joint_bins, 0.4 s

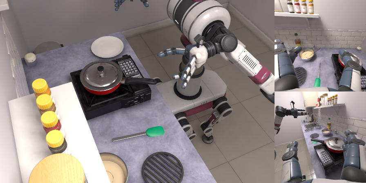R joints 169 71 35 142 17 -7 8, 407 -88 378, 40 91 -7, 92 -40 0, 126, tips 0 -75 145, 23 74 147, 0 74 147, -23 74 147. L joints 126 101 106 137 72 59 -51, 461 410 430, 99 -4 -15, -5 -100 -3, 106, tips 0 64 145, 23 -100 132, 0 -60 147, -23 -100 132. Torso joints 211. Camera 867 1054 1176, -25 -59 -77, -92 40 0

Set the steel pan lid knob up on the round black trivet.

128 128 128 128 128 128 128 255 128 128 128 128 128 128 128 128 128 128 128 128 119 84 114 142 102 154 173 161 128 122 128 128 128 128 128 140 126 128 128 128 128
